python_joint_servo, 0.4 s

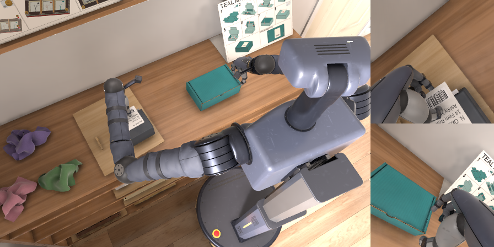R joints 50 34 -65 130 27 -100 70, 442 -79 159, 0 0 -100, 100 8 0, 35, tips 15 12 124, 15 81 125, 7 43 74, -10 40 66, -22 39 59. L joints 27 52 -19 90 52 -90 22, 501 425 91, -41 -8 -91, -89 -17 41, 17, tips 15 -24 124, 15 -69 125, 6 -44 74, -10 -40 66, -22 -39 60. Torso joints 774. Base. Camera -151 394 1171, 41 -15 -90, -37 -93 -1
right.servo_j([0.868, 0.591, -1.136, 2.270, 0.473, -1.742, 1.220])
right.gripper.move(0.035)
right.move_thumb(0.015, 0.012, 0.124)
right.move_index(0.015, 0.081, 0.125)
right.move_middle(0.007, 0.043, 0.074)
right.move_ring(-0.010, 0.040, 0.066)
right.move_little(-0.022, 0.039, 0.059)
left.servo_j([0.476, 0.913, -0.329, 1.567, 0.903, -1.573, 0.377])
left.gripper.move(0.017)
left.move_thumb(0.015, -0.024, 0.124)
left.move_index(0.015, -0.069, 0.125)
left.move_middle(0.006, -0.044, 0.074)
left.move_ring(-0.010, -0.040, 0.066)
left.move_little(-0.022, -0.039, 0.060)
torso.move(0.774)
base.move(0.000, 0.000, 0.000)

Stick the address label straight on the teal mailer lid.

right.move_thumb(0.015, 0.013, 0.124)
right.move_index(0.015, 0.082, 0.125)
right.move_little(-0.021, 0.039, 0.059)
left.servo_j([0.479, 0.914, -0.328, 1.566, 0.906, -1.578, 0.376])
left.gripper.move(0.011)
left.move_thumb(0.015, -0.028, 0.124)
left.move_index(0.014, -0.064, 0.125)
